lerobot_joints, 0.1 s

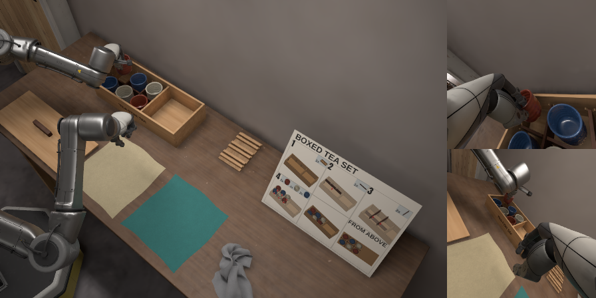R joints 38 72 -10 117 85 -82 9, 600 -370 222, 0 0 -100, 82 58 0, 21, tips 16 32 134, 25 69 135, 7 69 135, -11 43 71. L joints 97 9 -100 51 67 -92 117, 817 13 129, 12 17 -98, -58 -79 -21, 1, tips 17 -42 133, 26 -58 135, 7 -60 135, -11 -46 60. Torso joints 634. Base. Camera 342 -1182 1300, 36 43 -83, 75 -66 -2
{"right_j1.pos": 37.7, "right_j2.pos": 71.5, "right_j3.pos": -10.0, "right_j4.pos": 116.8, "right_j5.pos": 84.7, "right_j6.pos": -82.4, "right_j7.pos": 9.3, "right_grip.pos": 20, "right_thumb_x.pos": 15.6, "right_thumb_y.pos": 32.3, "right_thumb_z.pos": 133.9, "right_index_x.pos": 25.5, "right_index_y.pos": 69.3, "right_index_z.pos": 135.3, "right_middle_x.pos": 7.2, "right_middle_y.pos": 68.8, "right_middle_z.pos": 134.8, "right_ring_x.pos": -10.6, "right_ring_y.pos": 43.3, "right_ring_z.pos": 71.2, "left_j1.pos": 97.1, "left_j2.pos": 8.9, "left_j3.pos": -100.3, "left_j4.pos": 50.8, "left_j5.pos": 66.6, "left_j6.pos": -91.8, "left_j7.pos": 117.0, "left_grip.pos": 1, "left_thumb_x.pos": 17.2, "left_thumb_y.pos": -41.7, "left_thumb_z.pos": 133.4, "left_index_x.pos": 25.8, "left_index_y.pos": -57.7, "left_index_z.pos": 135.5, "left_middle_x.pos": 7.0, "left_middle_y.pos": -60.3, "left_middle_z.pos": 135.1, "left_ring_x.pos": -10.8, "left_ring_y.pos": -46.3, "left_ring_z.pos": 60.1, "t1.pos": 634.4, "forward.pos": 0.0, "left.pos": 0.0, "turn_left.pos": 0.0}

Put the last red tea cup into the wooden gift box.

{"right_j1.pos": 37.7, "right_j2.pos": 71.5, "right_j3.pos": -10.0, "right_j4.pos": 116.8, "right_j5.pos": 84.7, "right_j6.pos": -82.4, "right_j7.pos": 9.3, "right_grip.pos": 20, "right_thumb_x.pos": 15.7, "right_thumb_y.pos": 31.8, "right_thumb_z.pos": 134.0, "right_index_x.pos": 25.5, "right_index_y.pos": 69.1, "right_index_z.pos": 135.3, "right_middle_x.pos": 7.2, "right_middle_y.pos": 68.8, "right_middle_z.pos": 134.8, "right_ring_x.pos": -10.6, "right_ring_y.pos": 43.3, "right_ring_z.pos": 71.3, "left_j1.pos": 97.1, "left_j2.pos": 8.9, "left_j3.pos": -100.3, "left_j4.pos": 50.8, "left_j5.pos": 66.6, "left_j6.pos": -91.9, "left_j7.pos": 117.0, "left_grip.pos": 0, "left_thumb_x.pos": 18.1, "left_thumb_y.pos": -60.9, "left_thumb_z.pos": 125.8, "left_index_x.pos": 22.9, "left_index_y.pos": -46.0, "left_index_z.pos": 130.6, "left_middle_x.pos": 5.7, "left_middle_y.pos": -50.7, "left_middle_z.pos": 130.1, "left_ring_x.pos": -10.7, "left_ring_y.pos": -46.3, "left_ring_z.pos": 60.0, "t1.pos": 634.4, "forward.pos": 0.0, "left.pos": 0.0, "turn_left.pos": 0.0}
